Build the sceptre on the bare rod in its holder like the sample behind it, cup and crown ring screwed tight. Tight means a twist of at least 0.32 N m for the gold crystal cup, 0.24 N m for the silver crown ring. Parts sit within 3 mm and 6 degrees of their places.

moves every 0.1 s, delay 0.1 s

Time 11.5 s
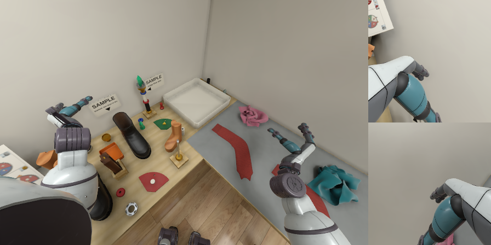C552 R620617336492498600599489508119t521487652i530630654m506630655e612632169 L379596357494511599596474509119t521513652i530370654m506370654e412650213

hold
Le490496498
Le474490494
Le463484492
Le459482492
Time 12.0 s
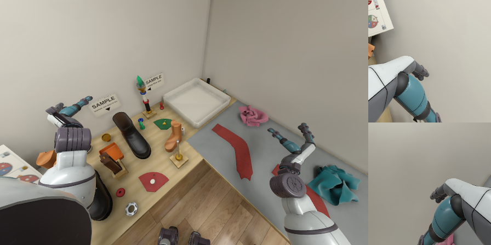C552 R620618336492498600599489508119t521487652i530630654m506630655e612632169 L379596357494511599596474509119t521513652i530370654m506370654e407648212

L499500500e459480494
Le459478495
Le460476496
L500500500e460475497
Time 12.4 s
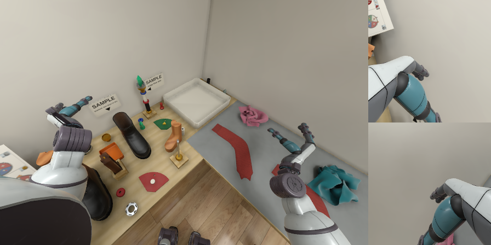C552 R620617336492498600599489508119t521487652i530630654m506630655e612632169 L379596357494511599596474509119t521513652i530370654m506370654e391640209

Le461474499
Le462473500
Le463471502
L500500500e466472503
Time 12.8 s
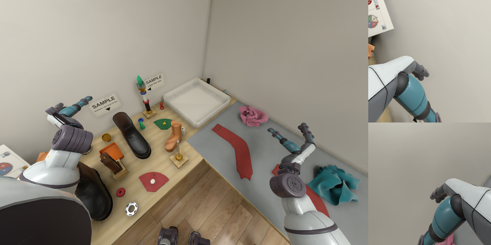C552 R620617336492498600599489508119t521487652i530630654m506630655e612632169 L379596357494511599596474509119t521513652i530370654m506370654e376630209

Le478482502
hold
hold
hold
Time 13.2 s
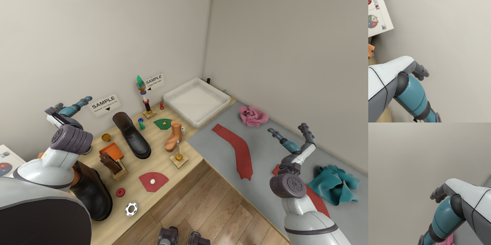C552 R620617336492498600599489508119t521487652i530630654m506630655e612632169 L379596357494511599596474509119t521513652i530370654m506370654e367622209

Li499500500m500502500
Li497500500m500524498
Li494500500m500554482
Li493500499m502565454
Lm503545450
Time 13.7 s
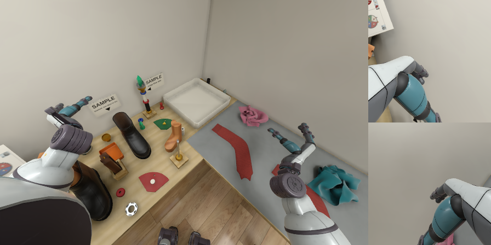C552 R620617336492498600599489508119t521487652i530630654m506630655e612632169 L379596357494512599596474509108t521514652i526370653m505401650e367622209

Lm502518466
hold
Lm500502492
Li500501500m500500494
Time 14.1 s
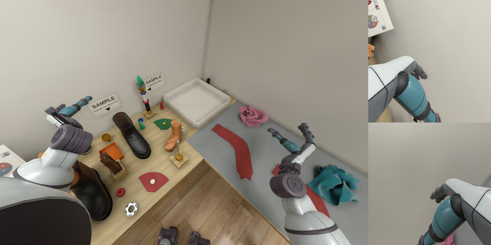C552 R620617336492498600599489508119t521487652i530630654m506630655e612632169 L379596357494512599596474509084t521514652i522374654m508445599e367622209

R495499499 L506501501498502501500t500497501i500504501e502502502
R487499497 L515502503493505503500t500493501i500506500e506506506
R480498495 L525503505488508506500t500490501i499506499e508510511
R476497494 L530502507485511508500t500490501i500507499e502506517
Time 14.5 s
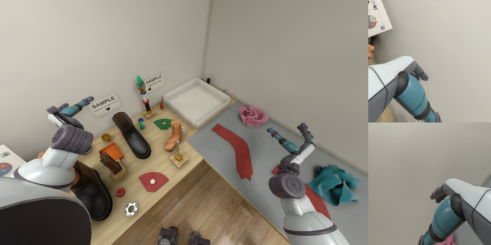C552 R617617335492498600599489508119t521487652i530630654m506630655e611632169 L382597358497516599597476507077t522510653i522381656m508445593e368623210

R474498494 L532503508483513508500t500490500i500508499
R473497495 L531502509482514508500t500490500i500509500
R473497495 L530502509482514508500t500490499i500510495e468472535
R473497494 L529503510481514509500t500491499i501510490e469470539
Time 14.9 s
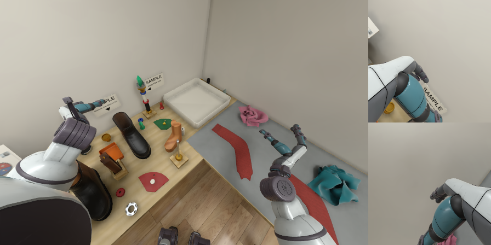C552 R607616333492498600599489507119t521487652i530630654m506630655e606635168 L395599360510538592599488495058t522496654i522392655m508445593e364622219

R473498494 L529503509481514509500t500491493i502509485e472470543
R473497494 L531501508481514508500t502489486i503508486e477471547
R477499495 L533503508481514508500t502490483i501503492e482473551
R481497496 L534501510482514508500t501495490i501503497e485469556
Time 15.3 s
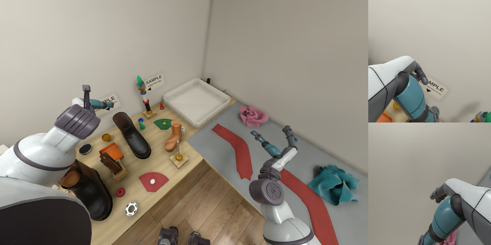C552 R596615330493498600599489507119t521487652i530630654m506630655e599638167 L408601363520562576597497478036t523482646i524407639m508445593e353610237

R488500497 L530504509484511507500t500496494i500502499e488471551
L524501507489508505500t500496497e495480540
L515501504493505503500
L507500501t500501501i500503499m500500499
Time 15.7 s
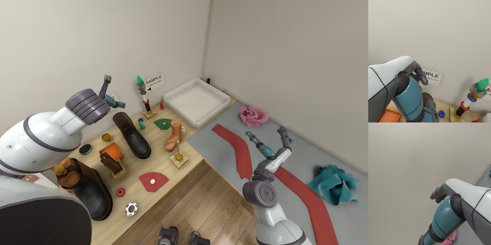C552 R591614329493498600599489507119t521487652i530630654m506630655e596639166 L420603366522578558593501464027t524475634i525410635m508445593e349600257

Lt500497501i501507498m500500496
Lt500500499i500500501m500501500
Lt500499499i499497501
Lm500500502e495492500
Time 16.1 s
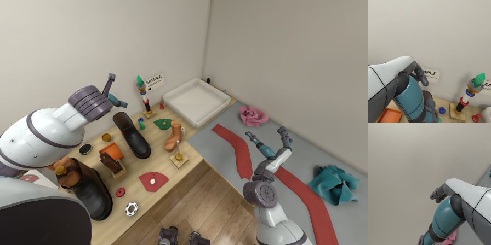C552 R591614329492498600599489508119t521487652i530630654m506630655e596639166 L422603366523580556592500462023t524473634i525414634m508446591e350600260

Li500499500e489481503
Le486473505
Le486473505
hold
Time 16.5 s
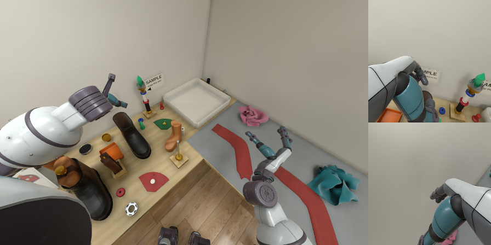C552 R591615329492498600599489508119t521487652i530630654m506630655e596639166 L422604366523580556592500462025t524473634i525410635m508446593e346594261

hold
hold
hold
hold
B501500499
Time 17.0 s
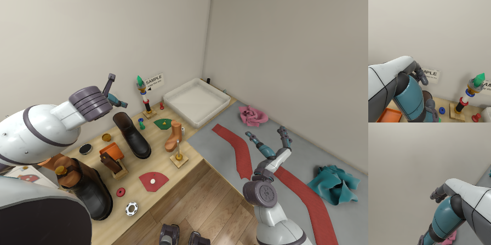C552 R591615329492498600599489508119t521487652i530630654m506630655e596639166 L422604366523580556592500462025t524473634i525410635m508446593e344590262

B504498491
B511494477
B519489461
B526485447
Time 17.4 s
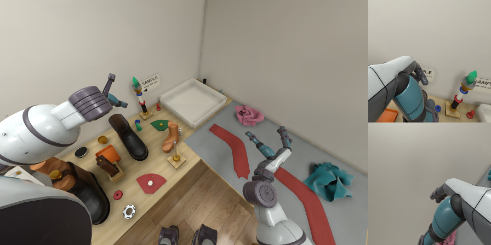C551 R591614329492497600599489508119t521486652i530630654m506630655e597639168 L422603366523580556592500461025t524473634i525410635m508446593e344590260

B531482436
B534480428
B535479424
B535479424
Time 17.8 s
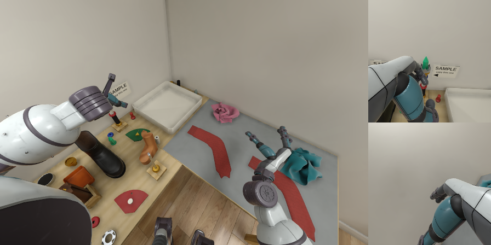C552 R591615329492498600599489508119t521486652i530630654m506630655e597639167 L422604366523580556592500462025t524473634i525410635m508446593e342590255

B534480428
B531482435
B526485444
B520488457
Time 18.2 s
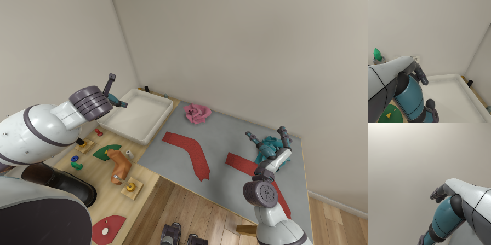C552 R591615329492498600599489508119t521486652i530630654m506630655e596639166 L422604366523580555592500462025t524473634i525410635m508446593e342590257

B513493472
B506497488
hold
hold
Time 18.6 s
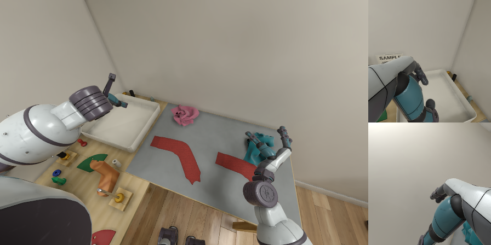C552 R591615329492498600599489508119t521486652i530630654m506630655e596639166 L422604366522580555592501462025t524473634i525410635m508446593e344590261

hold
hold
hold
hold
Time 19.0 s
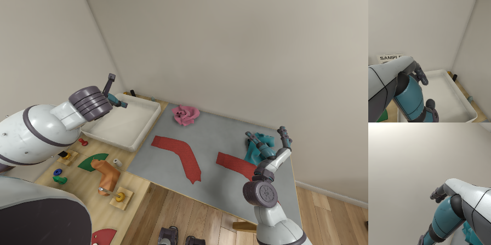C552 R591615329492498600599489508119t521486652i530630654m506630655e596639166 L422604366523580556592500462025t524473634i525410635m508446593e344590261

hold
hold
L497505508
L494511519499500500500
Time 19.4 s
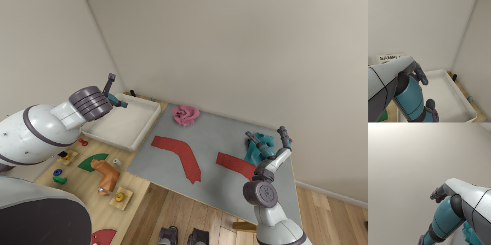C552 R591614329492498600599489508119t521486652i530630654m506630655e596639166 L422604366523580556592500462025t524473634i525410635m508446593e344590262

L489519532498501501500
L486524540498501501500e507506511
L485527544498501501500e509508513
L484527545497501501500e511510515
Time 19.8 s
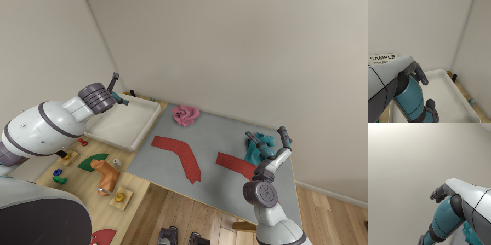C552 R591615329492498600599489508119t521486652i530630654m506630655e596639166 L417612380522582553592500461025t524473634i525410635m508446593e346592264

L484526546497501502500e513512517
L484527546497501502500e515513518
L485527546498501502500e516513519
L484527546498501501500e517512520
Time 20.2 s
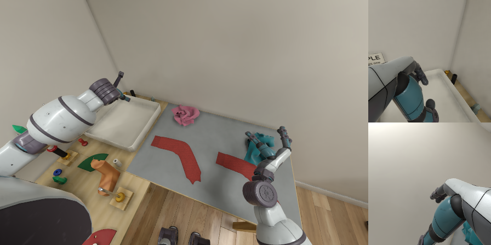C552 R591615329492498600599489507119t521486652i530630654m506630655e596639166 L410623399521585548591500459025t524473634i525410635m508446593e352597272

L484528545497501502500e518512522
L484526546497501502500e520512524
L485527546498501502500e522511525
L485527546498501502500e523509526
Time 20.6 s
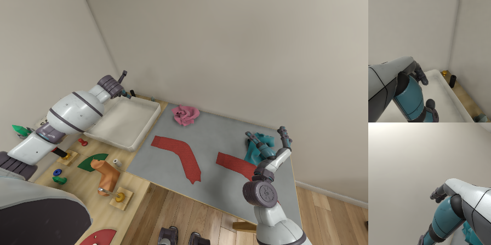C552 R591614329492498600599489507119t521486652i530630654m506630655e596639166 L404634417521588543591500458025t524473634i525410635m508446593e360602281

L484527546498501502500e524508527
L484527546498501502500e526506529
L484527545498500502500
L484525545498500502500
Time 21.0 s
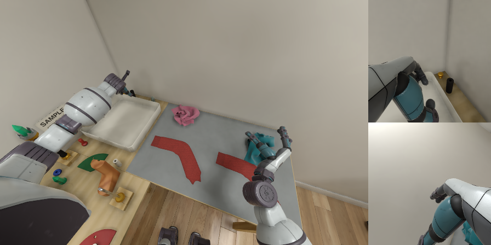C552 R591615329492498600599489507119t521486652i530630654m506630655e596639166 L397646436520590539590499456025t524473634i525410635m508446593e369605293

L486526542498500502500
L488522538499500501500
L491516528500500501500
L493511518
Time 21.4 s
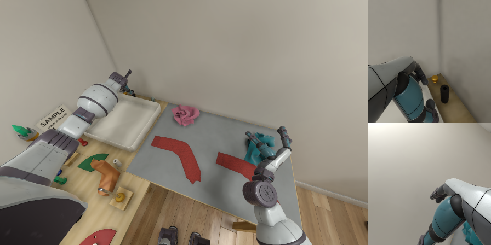C552 R591615329492498600599489507119t521486652i530630654m506630655e596639166 L391655452519591536590499456025t524473634i525410635m508446593e382605306

L496505509
hold
hold
hold
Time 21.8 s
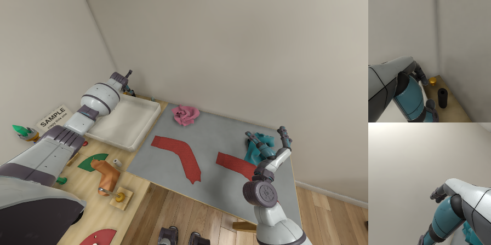C552 R591615329492498600599489508119t521486652i530630654m506630655e596639166 L390657456518591536590500456025t524473634i525410635m508446593e386605310

L504506509
L508512517
L512518523
L511521521
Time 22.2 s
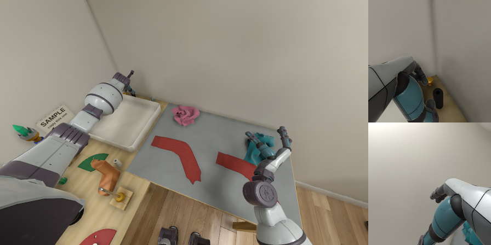C552 R591615329492498600599489508119t521486652i530630654m506630655e596639166 L392660460518591536590499456025t524473634i525410635m508446593e390605313

L507520514e519497515
L503515506
L500507501
L500502500
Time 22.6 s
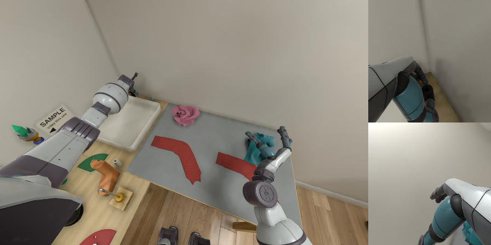C552 R591615329492498600599489508119t521486652i530630654m506630655e596639166 L395668465518591536590500456025t524473634i525410635m508446593e398604319

hold
hold
Lt500498500i500502500
Lt501495500i501505500
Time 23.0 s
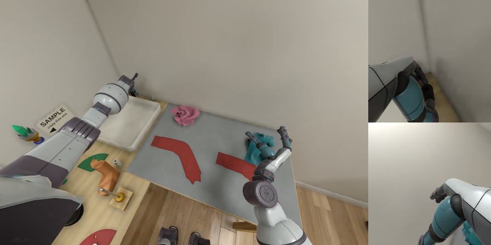C552 R591615329492498600599489508119t521486652i530630654m506630655e596639166 L394668465518591537590500456025t524473634i525410635m508446593e399604319

Li501505500
Li500505500
Lt500498500i500505500
Li501505500
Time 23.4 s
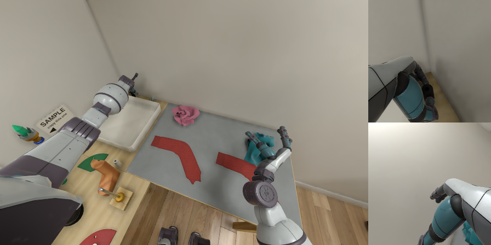C552 R591615329492498600599489508119t521486652i530630654m506630655e596639166 L394668465518591537590500456017t525468634i525417635m508446593e399604319

Lt500498500i501505500
Lt500497500i501505500
Lt500500499i500501499
Lt500497498i500504498m500500497
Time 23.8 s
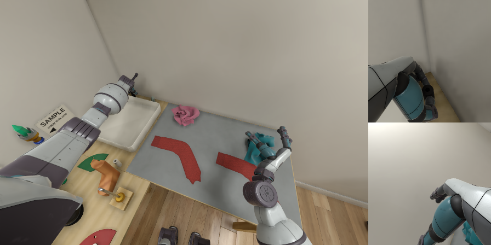C552 R591615329492498600599489508119t521486652i530630654m506630655e596639166 L394668465518591537590500456013t524467634i526421636m508446593e399604319

Lt501493497i501506497m500501496
Li501507497m500500496
L500498500t500492498i501509497m500500496
L501490500m500500496
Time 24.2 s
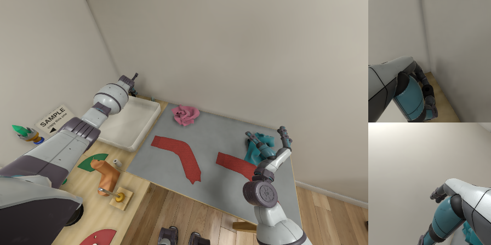C552 R591615329492498600599489508119t521486652i530630654m506630655e596639166 L394668465518591537590500456011t525465633i526422635m508446588e399604319

L502480499500501500500m500500496
L509466495500503500500t501492497m500500496
L518458490500506500500
L529457485500509500500m501500496
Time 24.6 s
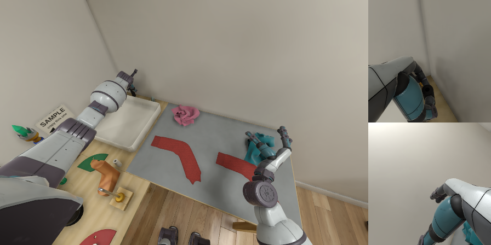C552 R591614329492498600599489508119t521486652i530630654m506630655e596639166 L397658464519591536589500454011t524465633i526422636m508446583e395603317

L536462482499510500500e480497488
L540466480499511500500e482497490
L541467480499512499500m500498498e485497491
L541468479499512499500e487497492
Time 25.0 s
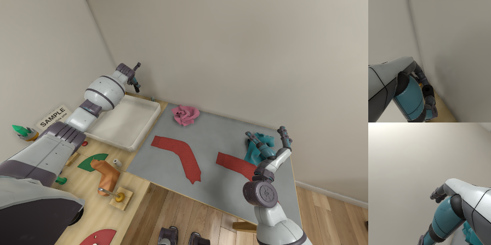C552 R591614329492497600599489508119t521486652i530630654m506630655e596639166 L412642456523591534581501442011t525465633i526422636m509446580e387602312

L542465480499513499500e489495495
L541466479499513499500e491494497
L542467479499513499500e493494499
L542467479499514499500e494493500
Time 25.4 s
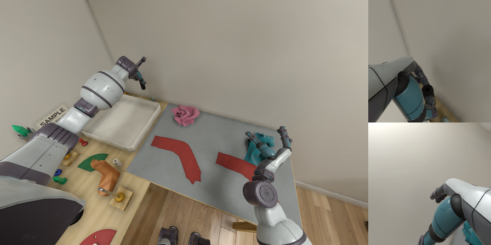C552 R591614329492497600599489508119t521486652i530630654m506630655e596639166 L428628448529591529570501429012t525465633i526422636m509444578e383601310

L542468478499514500500e495494501
L541468477500514500500e496494502
L542471474499514499500e497495502
L542473472499515499500e498495502
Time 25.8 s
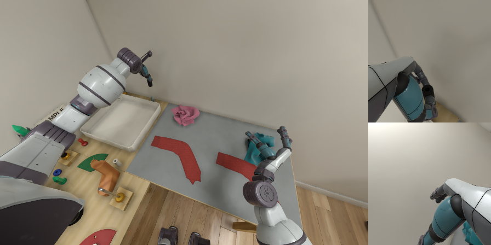C552 R591615329492498600599489508119t521486652i530630654m506630655e596639166 L446615438533591523556501417012t525465633i526422636m509444578e381599310

L542475470499515499500e499496502
L542478468499515499500e500497501
L542481466499514499500e500498501
L541483464499514500500
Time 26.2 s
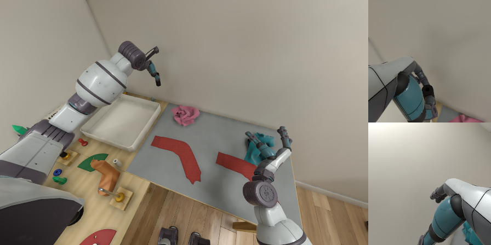C552 R591615329492498600599489508119t521486652i530630654m506630655e596639166 L463606425537591516538501407012t525465633i526422636m509444578e380597311

L540487462499514500500
L540489461500514499500
L539492459499514499500
L538495457499513499500
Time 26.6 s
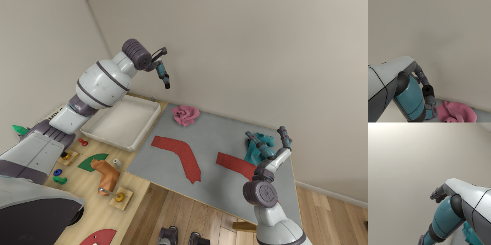C552 R591615329492498600599489508119t521486652i530630654m506630655e596639166 L479600409540591509520501402012t525465633i526422636m509444578e381598311

L538496456499513499500e503503500
L537499455499512500500
L536499455499512500500
L536500455499511500500
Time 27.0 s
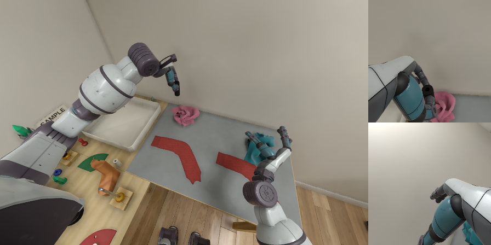C552 R591615329492497600599489508119t521486652i530630654m506630655e596639166 L494599391540592502503501400012t525465633i526422636m509444578e382599311

L535499456499510499500
L533500459499508499500
L528501464499506500500
L521500473500504500500
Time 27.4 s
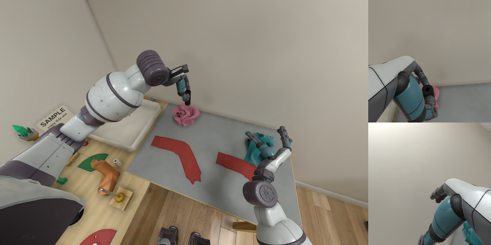C552 R591615329492498600599489508119t521486652i530630654m506630655e596639166 L508599373540591496490500400012t525465633i526422636m509444578e387603311

L514499482e506502504
L506500491
hold
hold
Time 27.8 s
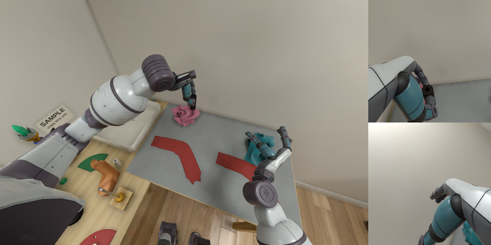C552 R591614329492498600599489508119t521486652i530630654m506630655e596639166 L512599366540591496488501401012t525465633i526422636m509444578e390605312

Lt500493498i502509496
hold
B496500506
B490499516
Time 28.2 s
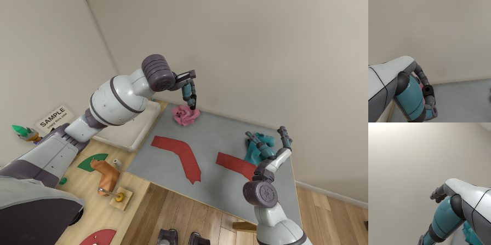C552 R591614329492498600599489508119t521486652i530630654m506630655e596639166 L512599366540591495488500401012t524465633i527422636m509444578e390605312

B482497529
B475496541
B469495552
B463494561
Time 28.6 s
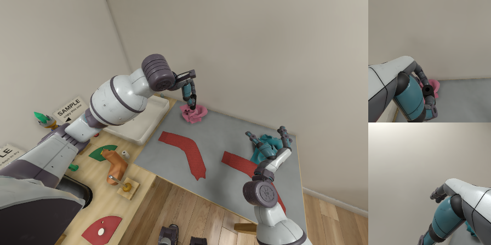C552 R591615329492498600599489508119t521486652i530630654m506630655e595639166 L512599366540591495488500401012t524465633i527422636m509444578e392605315

B459493569
B455492575
B453491579
B451491581
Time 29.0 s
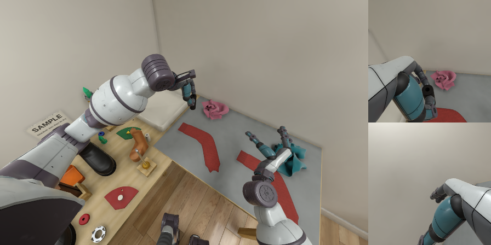C552 R591614329492498600599489507119t521486652i530630654m506630655e595639166 L512599366541591495488500401012t524465633i527422636m509444578e393605317

B451491582
B451491581
B453491578
B456492573
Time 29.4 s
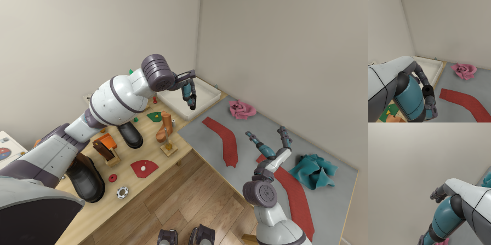C552 R591614329492497600599489507119t521486652i530630654m506630655e595639166 L512599366541591495488500401012t524465633i527422636m509444578e393605318

B461493566
B466494558
B472496548
B478497537
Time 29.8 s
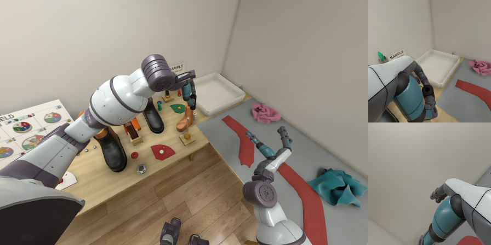C551 R591614329492497600599489507119t521486652i530630654m506630655e595639167 L512599366541591496488501401012t524465633i527422636m509444578e392605316

L501501502 B485498524
B493499512
hold
hold
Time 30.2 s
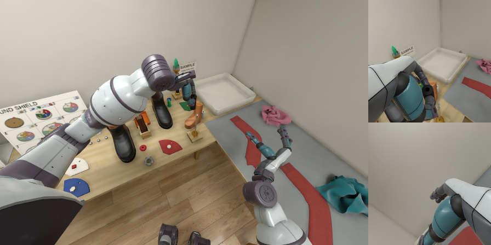C551 R591614329492497600599489507119t521486652i530630654m506630655e596639167 L513599367541591496488501401012t524465633i527422636m509444578e390605313

hold
hold
hold
hold
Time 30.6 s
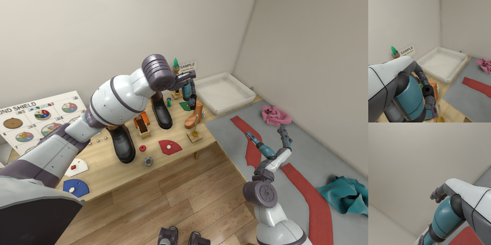C552 R591614329492498600599489508119t521486652i530630654m506630655e596639166 L512599366540591495488500401012t524465633i527422636m509444578e390605312

hold
hold
L499509503
L498517504500499500500
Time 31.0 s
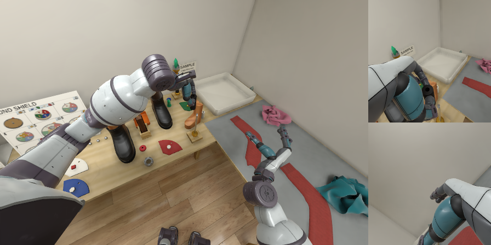C552 R591614329492498600599489508119t521486652i530630654m506630655e596639166 L512599366540591495488500401012t524465633i527422636m509444578e390605312

L498520504
L498516503500499500500
L499509502500499500500
hold
